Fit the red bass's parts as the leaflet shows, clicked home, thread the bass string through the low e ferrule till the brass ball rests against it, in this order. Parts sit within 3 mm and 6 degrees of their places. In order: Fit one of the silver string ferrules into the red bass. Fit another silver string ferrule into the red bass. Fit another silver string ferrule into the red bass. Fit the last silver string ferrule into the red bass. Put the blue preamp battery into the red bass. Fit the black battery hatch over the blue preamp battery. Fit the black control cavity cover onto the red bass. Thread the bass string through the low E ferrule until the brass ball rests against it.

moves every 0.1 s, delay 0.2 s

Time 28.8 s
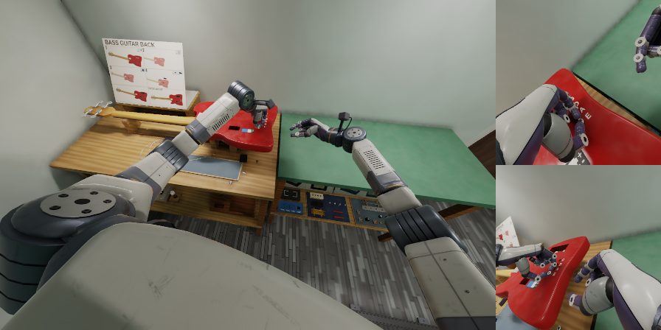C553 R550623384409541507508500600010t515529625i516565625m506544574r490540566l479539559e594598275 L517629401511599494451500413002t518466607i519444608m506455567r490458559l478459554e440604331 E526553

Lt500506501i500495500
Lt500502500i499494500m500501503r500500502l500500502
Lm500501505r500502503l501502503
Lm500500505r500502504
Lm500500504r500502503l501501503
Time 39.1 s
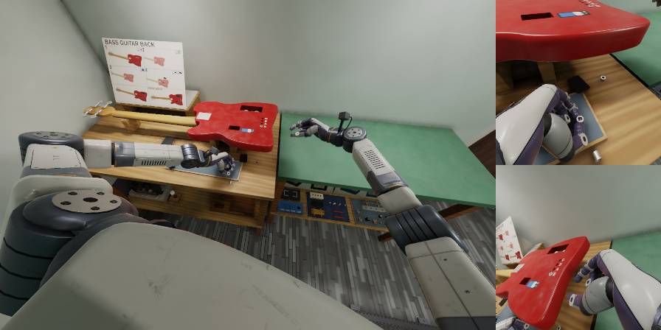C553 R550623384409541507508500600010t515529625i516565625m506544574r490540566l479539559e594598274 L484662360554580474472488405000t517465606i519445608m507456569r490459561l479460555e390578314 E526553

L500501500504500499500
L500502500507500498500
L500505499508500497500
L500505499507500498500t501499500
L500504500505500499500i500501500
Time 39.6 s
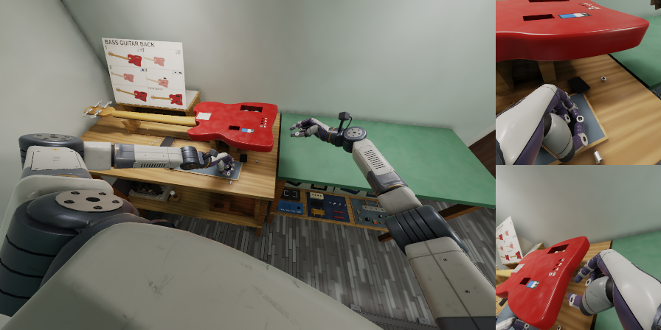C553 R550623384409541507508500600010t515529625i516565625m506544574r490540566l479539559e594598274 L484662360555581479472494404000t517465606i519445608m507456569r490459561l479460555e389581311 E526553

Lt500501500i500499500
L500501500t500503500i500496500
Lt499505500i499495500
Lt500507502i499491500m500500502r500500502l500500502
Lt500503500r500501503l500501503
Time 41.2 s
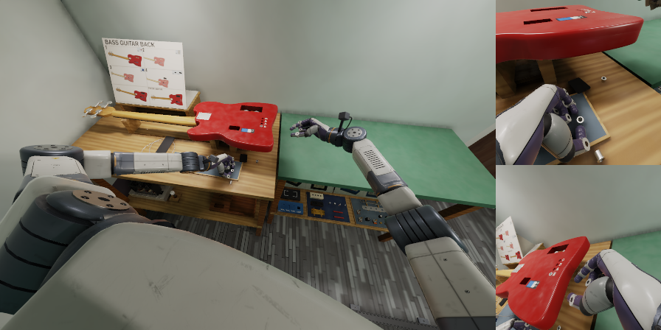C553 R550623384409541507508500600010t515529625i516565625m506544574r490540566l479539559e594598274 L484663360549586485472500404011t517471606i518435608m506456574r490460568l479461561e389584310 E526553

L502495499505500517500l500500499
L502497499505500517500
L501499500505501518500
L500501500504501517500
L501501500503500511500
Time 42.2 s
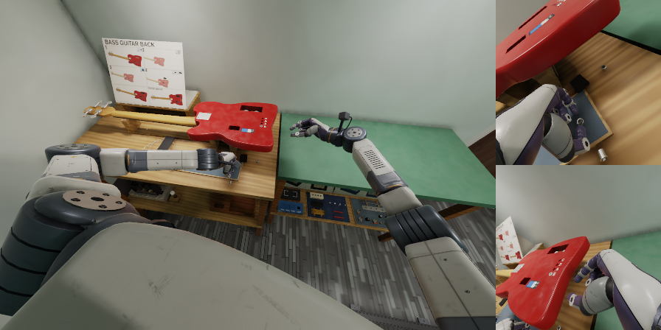C553 R550623384409541507508500600010t515529625i516565625m506544574r490540566l479539559e594598275 L483662361512599496472500404010t517471606i518436608m506456574r490460566l478461560e395588314 E526553

Lt500498500i501506500
Li501506500
Lt500498500i501506499
Lt500501500i500501499
Lt500499498i500502498m500500499r500500499l500500499
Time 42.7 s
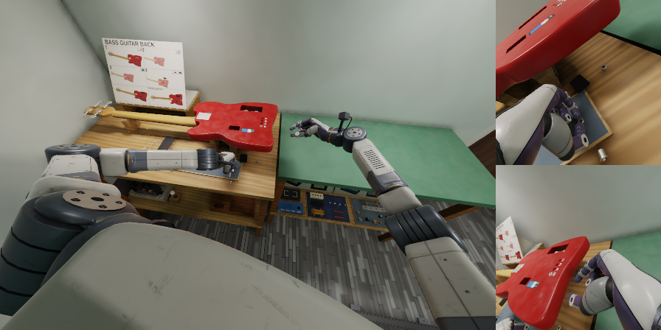C553 R550623384409541507508500600010t515529625i516565625m506544574r490540566l479539559e594598275 L483662361512599496472500404002t517467607i519444609m506456574r490460566l478461560e394588314 E526553

Lt500498498i500502498m500500497r500500497l501500497
Lt501497499i501504499
Lm500500497r500500497l501500497
Lm500500497r500500497
Li500504498m500500497l500500498
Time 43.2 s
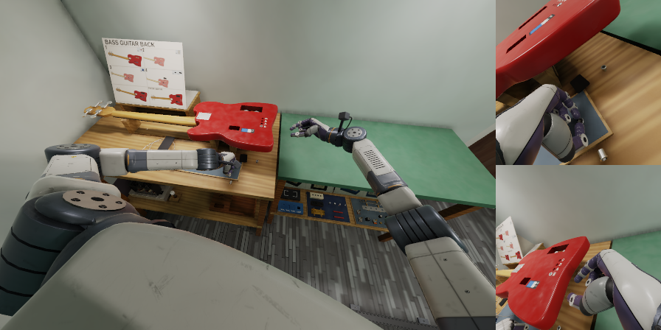C553 R550623384409541507508500600010t515529625i516565625m506544574r490540566l479539559e594598275 L483662361512599496472500404001t518467607i519444608m506456571r490460563l479461557e394588315 E526553

Lt500497498m500500497r500499498l500499498
L501493499
L502480498501501500500
L505464499503502499500m500500499r500499499
L507453498507503497500
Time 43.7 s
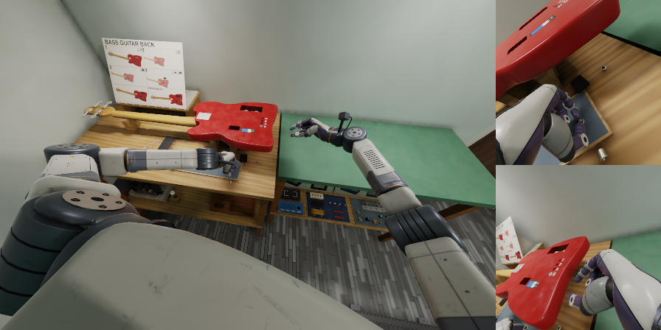C553 R550623384409541507508500600010t515529625i516565625m506544574r490540566l479539559e594598274 L484658360512599497471500404001t518467607i519444608m506456567r490459560l479460554e394587314 E526553

L510447500510504496500e493480501
L513447504513504496500
L516450512513504496500
L519455520511505496500
L522461530507505498500
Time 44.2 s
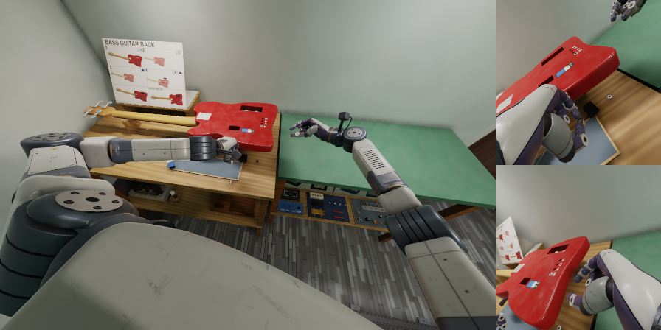C553 R550623384409541507508500600010t515529625i516565625m506544574r490540566l479539559e594598275 L489634362518597513466518408001t518466607i519444608m506456566r490459560l479460554e391580315 E526553

L525471538502505500500
L528481546497505502500
L529491549493505504500e540507531
L530498551489504505500e547504533
L530503550487504505500e553501533
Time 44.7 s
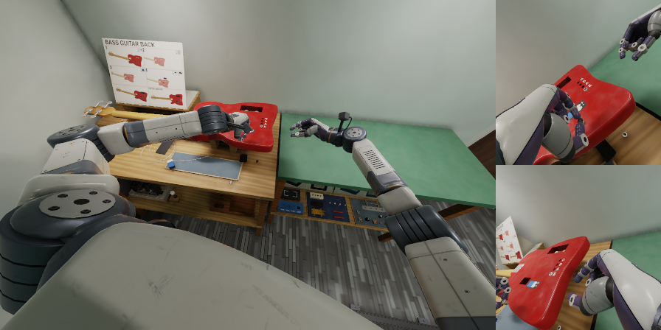C553 R550623384409541507508500600010t515529625i516565625m506544574r490540566l479539559e594598275 L502621382518598512458519411001t518466607i519444608m506456566r490459560l479460554e404582326 E526553

L529506547488504505500
L527509542492504504500
L522511533495503502500
L515513522
L508511512
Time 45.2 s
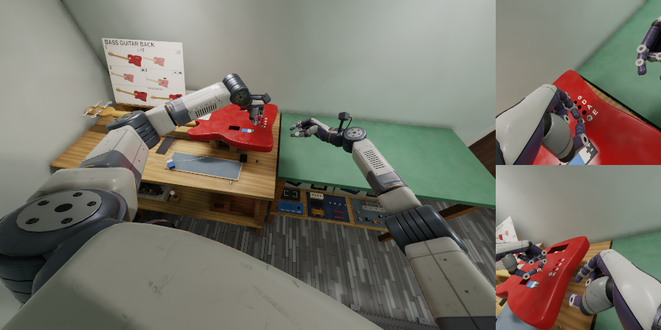C553 R550623384409541507508500600010t515529625i516565625m506544574r490540566l479539559e594598274 L515624403511599494451500413001t518466607i519444608m506456566r490459560l479460554e428583338 E526553

hold
L501502501
hold
hold
L499502501t499498498i501504497l500500499
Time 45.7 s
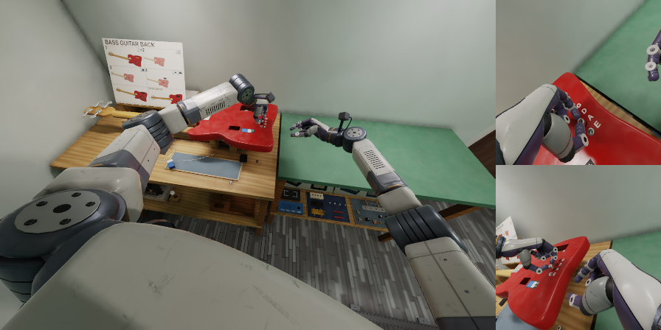C553 R550623384409541507508500600010t515529625i516565625m506544574r490540566l479539559e594598275 L518627406511599494451500413001t518466607i519444608m506456566r490459560l479460554e433584339 E526553

L499503502
L499503502
L500503500
L500503500
L500503500
L500503500
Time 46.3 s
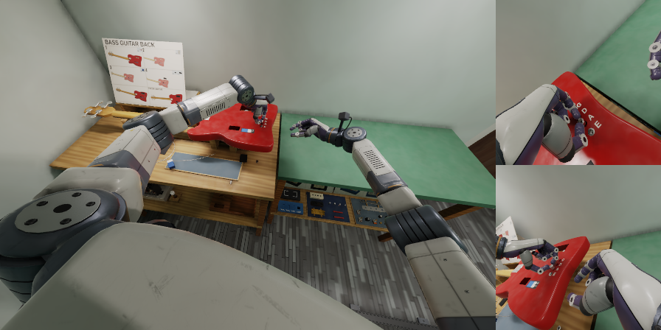C553 R550623384409541507508500600010t515529625i516565625m506544574r490540566l479539559e594598275 L517628406511599494451500413001t517466607i519444608m506456566r490459559l478460553e433585339 E526553

L500504500
hold
hold
hold
L500501501
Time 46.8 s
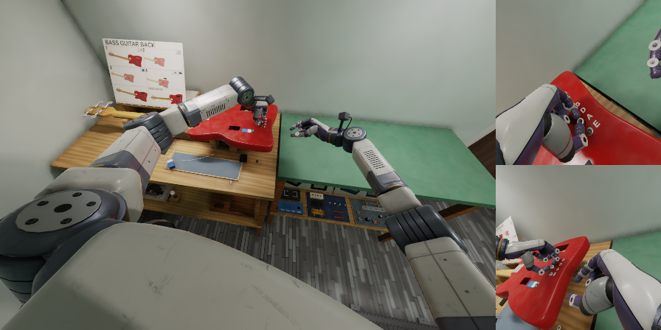C553 R550623384409541507508500600010t515529625i516565625m506544574r490540566l479539559e594598275 L518629406512599494451500413001t517466607i519444608m506456566r490459559l478460553e433585340 E526553

L500499501
L500497500
L501496499
hold
hold
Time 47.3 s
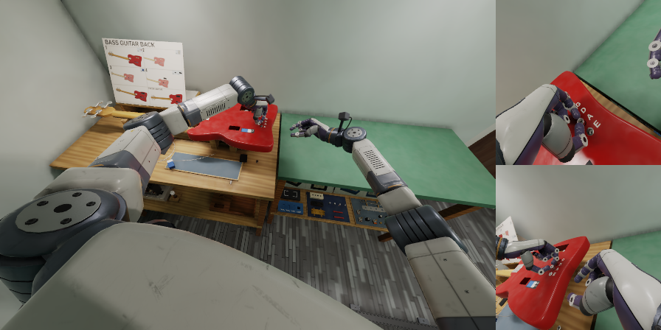C553 R550623384409541507508500600010t515529625i516565625m506544574r490540566l479539559e594598274 L518628406511599494451500413001t517466607i519444608m506456566r490459559l478460553e433585339 E526553

hold
hold
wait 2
L500501500
L500502500
L500504500
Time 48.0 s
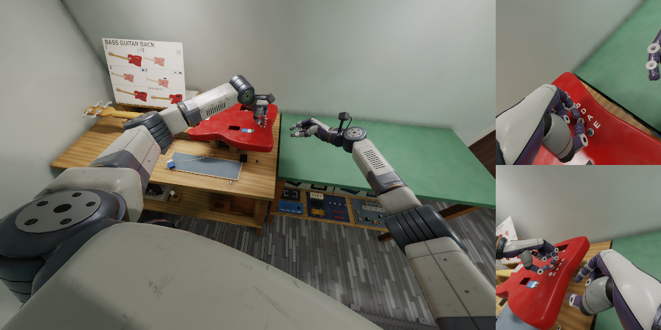C553 R550623384409541507508500600010t515529625i516565625m506544574r490540566l479539559e594598275 L518627406511599494451500413001t517466607i519444608m506456566r490459559l478460553e433585339 E526553

L500504500
L500504500
L500503500
hold
L500501500
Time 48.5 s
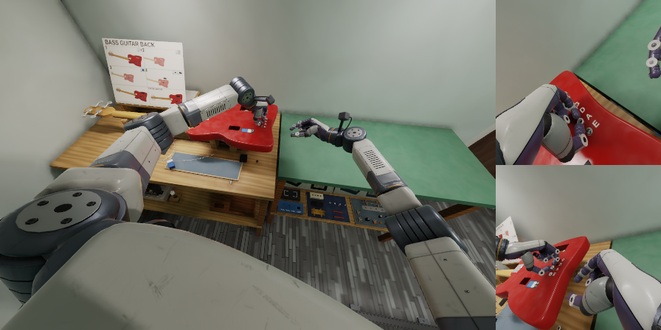C553 R550623384409541507508500600010t515529625i516565625m506544574r490540566l479539559e594598275 L518629406511599494451500413001t517466607i519444608m506456566r490459559l478460553e433585339 E526553

hold
hold
Lt500499499i500502499
L500501500t501500500i500501500
Lt500502500i500498500
Lt500505500i500495500
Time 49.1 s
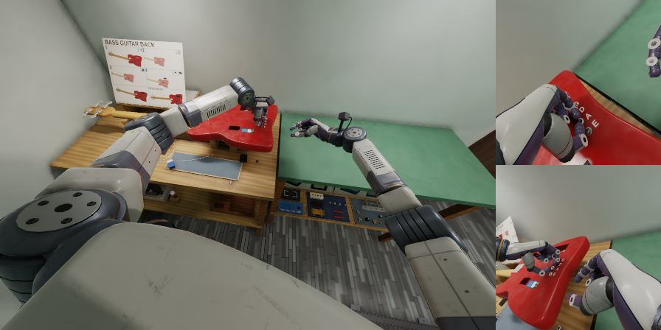C553 R550623384409541507508500600010t515529625i516565625m506544574r490540566l479539559e594598275 L518629406511599494451500413001t517466607i519444608m506456566r490459559l478460553e433585339 E526553

Lt500504500i500494500
Lt500501500i499495500m500500504r500500502l500500502
Lm500500506
Lm500500506l501502503
Lt500499500m500501503r500500502l501502503
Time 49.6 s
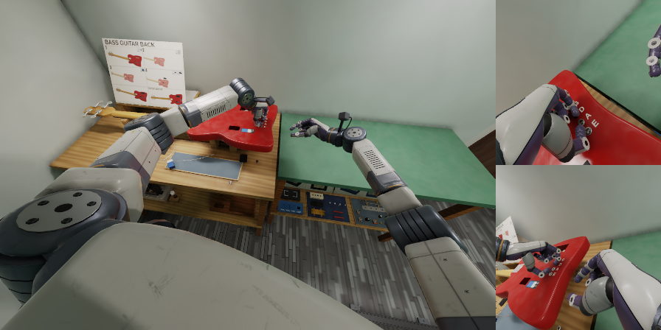C553 R550623384409541507508500600010t515529625i516565625m506544574r490540566l479539559e594598275 L518630406511599494451500413008t517470607i518438608m506456569r490459560l478460554e433585339 E526553

Lm500500502
L500499500r500500502l500500502
L500497500r500500502
L500496500t500495500i501505500r500501503l500499502
L500496500m500500501
L500497500i500505500
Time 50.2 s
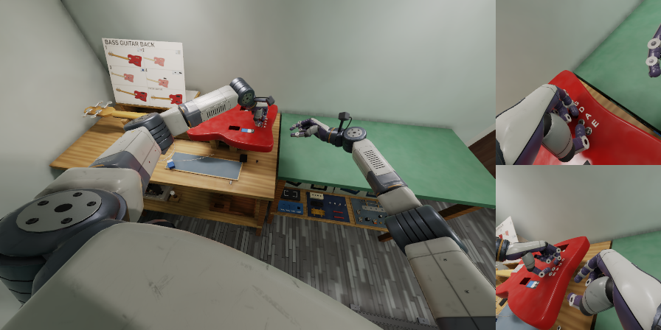C553 R550623384409541507508500600010t515529625i516565625m506544574r490540566l479539559e594598275 L518629406511599494451500413007t517469607i518437608m506457574r490459564l479461558e433585339 E526553

Li500505500
L500500501t500499500i500505500
L500501501t500504500i501505500
L500504500t500502499i500501499
L499509499t501498498i501503498m500500499r500500499l500500499
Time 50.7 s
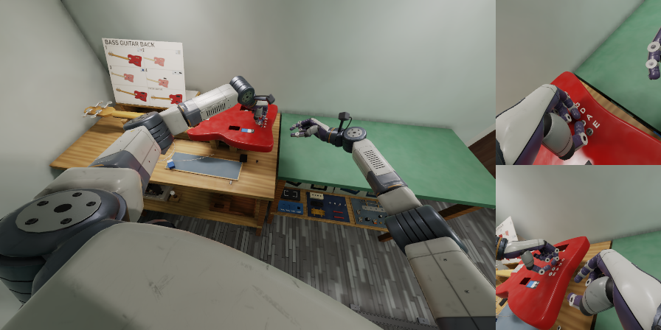C553 R550623384409541507508500600010t515529625i516565625m506544574r490540566l479539559e594598275 L518628406511599494451500413000t517464607i519445608m506457574r490460566l479461560e433585339 E526553

L499513499t500496500i500503500m500499500r499500500l500501500
L499514500t500496501
L499515500500500501500t500497501m500500501l500500501
L499521500t500501501
L499523500t500499499i500503499m500500499r500500499l501499499
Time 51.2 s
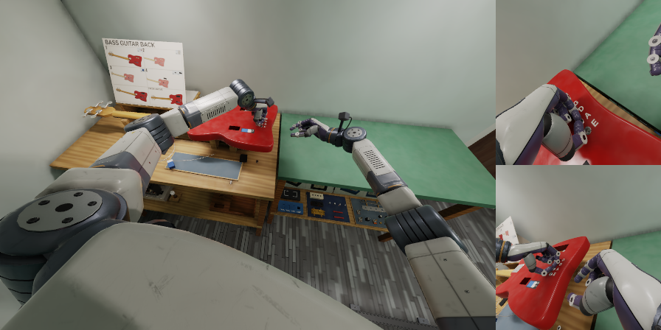C553 R550623384409541507508500600010t515529625i516565625m506544574r490540566l479539559e594598275 L518631407512599494451501413000t518463605i519449607m506456574r490460566l478461560e433586339 E526553

Lt501496499i501505498m500500497r501500497l501500497
Lt501494499l501500497
L498520499t501495500m500500497r500500497l501500497
Lm500500497r500500497l501500497
L498518499m500500497r500500497
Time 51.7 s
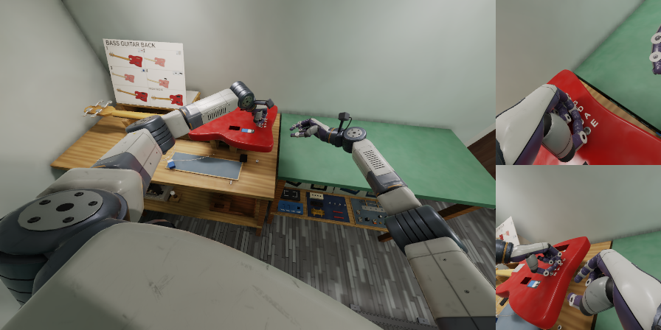C553 R550623384409541507508500600010t515529625i516565625m506544574r490540566l479539559e594598276 L518632407512599495451502413000t518462603i520450605m507456572r490460563l479461557e434587340 E526553

L498513499m500500497r500500497l500500498
L498506499
L499499499m500500497r500499497l500500498
L498492497r500500498e495492502
L494487488501503502500t500499500i500499500m499500500r500500501l500500501
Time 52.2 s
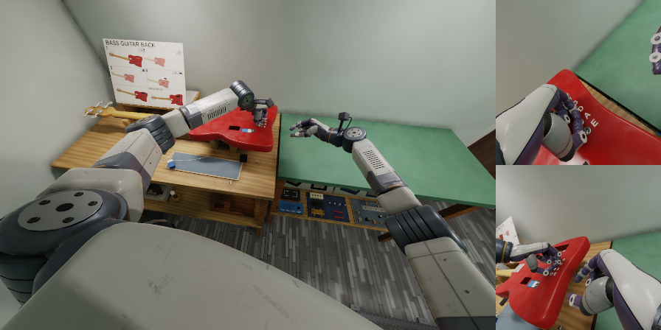C553 R550623384409541507508500600010t515529625i516565625m506544574r490540566l479539559e594598275 L518631407512599494451501413000t518461604i520450605m507456567r490460559l479461554e433586339 E526553

L488484477504507503500t500505502i499491501m500500502r499500504l500500503
L485487469508511505500t500509502i498486501m500500508r500500504
L483491466511513506500t500509502i498488501r499499505l500500505
L484495467513513506500r500499504
L485497468513513506500t500502500m500500502
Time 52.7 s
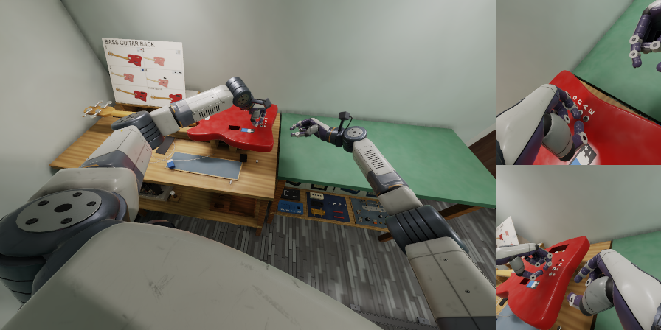C553 R550623384409541507508500600010t515529625i516565625m506544574r490540566l479539559e594598275 L513625397506600501442504418004t518467606i518439607m506457571r490460562l479461556e422583336 E526553

L486497470514512506500r500500502
L486498471515512506500
L486500472515512505500
L486502472514512506500
L487504472514512507500
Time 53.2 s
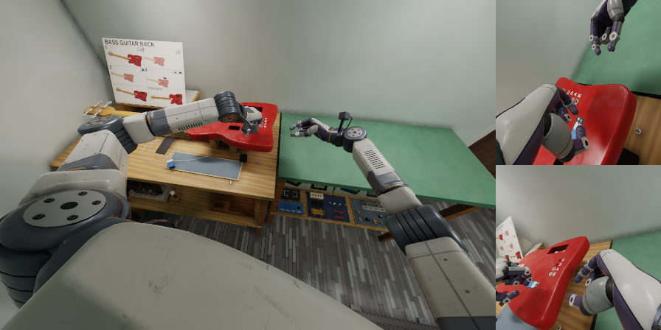C553 R550623384409541507508500600010t515529625i516565625m506544574r490540566l479539559e594598275 L505623383498597525425516435010t518471607i518435607m506457574r490459566l478461559e407581329 E526553

L487506471514512507500
L486509471513513507500
L486512472512513508500
L486518473511514509500
L486522474510515510500
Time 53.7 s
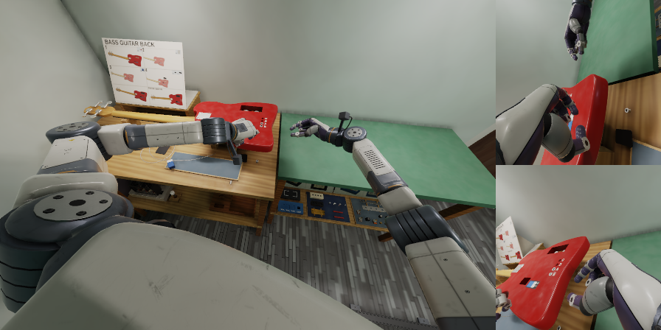C553 R550623384409541507508500600010t515529625i516565625m506544574r490540566l479539559e594598275 L498626370495587549412519457010t518471607i518435607m506457574r490460566l478461559e396579321 E526553

L485527475508516510500
L485529476506516509500
L485532476505517509500
L485534477504518508500
L483537477504518507500
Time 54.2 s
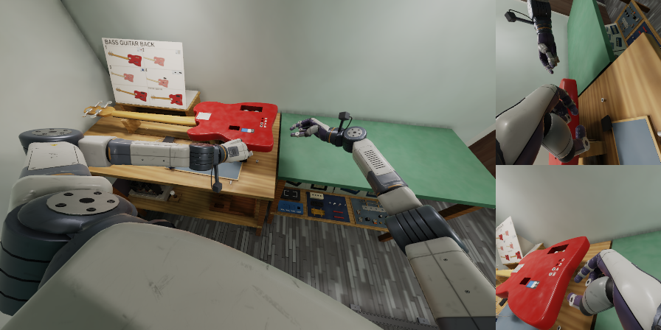C553 R550623384409541507508500600010t515529625i516565625m506544574r490540566l479539559e594598275 L491637357497578562402509484010t518471607i518435607m506457574r490460566l478461559e389577314 E526553

L482540477504518505500
L485538481504515502500e494501491
L488533486504511501500e497505493
L493520493e499505496
L497509497501502500500e500503498
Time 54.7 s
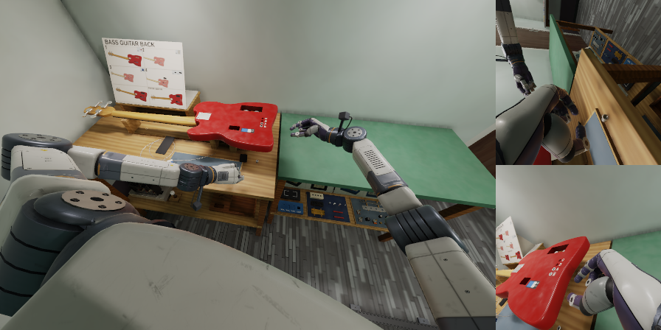C553 R550623384409541507508500600010t515529625i516565625m506544574r490540566l479539559e594598275 L484656347509573568401500513010t518471607i518435607m506457574r490459566l478461559e386577309 E526553

hold
hold
hold
L502506503
L503512506500501500500
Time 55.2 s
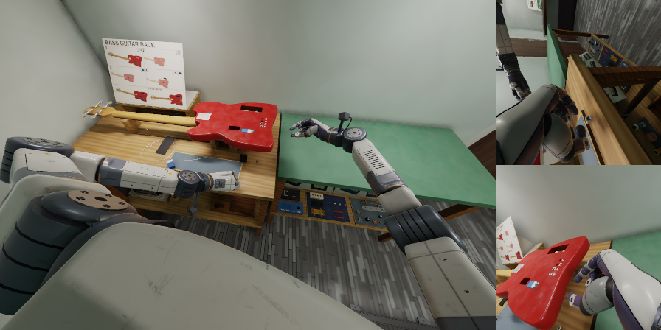C553 R550623384409541507508500600010t515529625i516565625m506544574r490540566l479539559e594598275 L482659346511572569401500517010t518471607i518435607m506457574r490460566l478461559e385578309 E526553

L503515507
L502512506500501500500
L501507503
hold
hold
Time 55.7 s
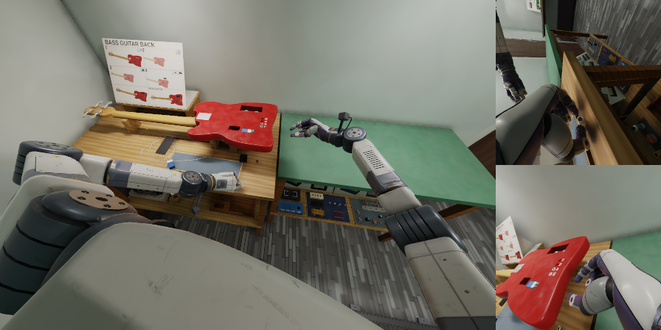C553 R550623384409541507508500600010t515529625i516565625m506544574r490540566l479539559e594598274 L484665348512572568402500518010t518471607i518435607m506457574r490460566l478461559e387582309 E526553

Lt500495500i501505500
hold
Li500505500
Lt500498500i500505500
Li500505500
